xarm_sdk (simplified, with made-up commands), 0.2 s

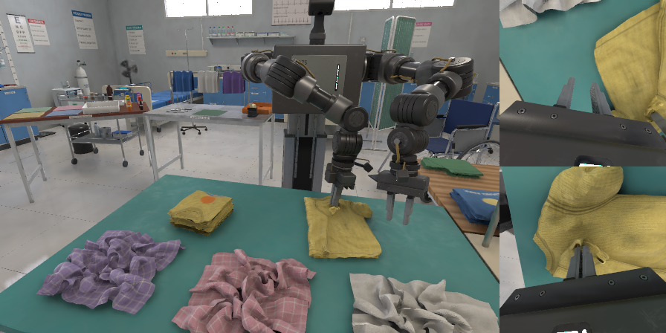R 466 35 816, 0 -8 -100, 96 27 -2, 2. L 644 159 870, 17 0 -99, -64 -76 -11, 30. Base. Camera 1311 -198 1277, -93 -6 -37, -6 100 0
right.set_servo_cartesian([465.6, 35.3, 816.1, -178.7, 4.1, 105.6])
right.set_gripper_position(18)
left.set_servo_cartesian([644.1, 158.9, 869.8, -173.8, -7.6, -40.5])
left.set_gripper_position(235)
base.move(0.0, 0.0, 0.0)

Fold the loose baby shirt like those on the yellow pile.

right.set_servo_cartesian([465.0, 39.6, 809.8, -178.8, 4.6, 105.0])
right.set_gripper_position(5)
left.set_servo_cartesian([643.7, 158.7, 869.9, -173.8, -7.6, -40.5])
